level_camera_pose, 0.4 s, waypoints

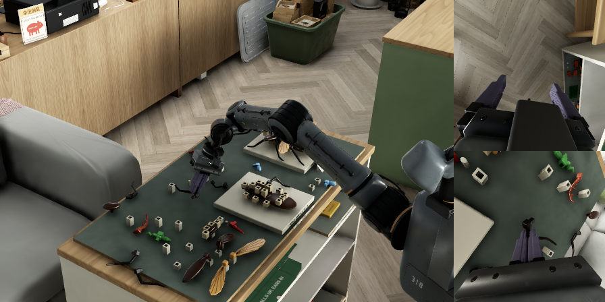R -77 1207 1672, -39 89 -24, -86 -44 -25, 5. L 196 1403 930, 0 100 0, -55 0 84, 94. Base. Camera 2110, 1 54 84, 100 -2 0
R481802668461589476414456475005 L549851483500600500445500584094 B500500500

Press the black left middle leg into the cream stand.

R489797665454587481415464539000
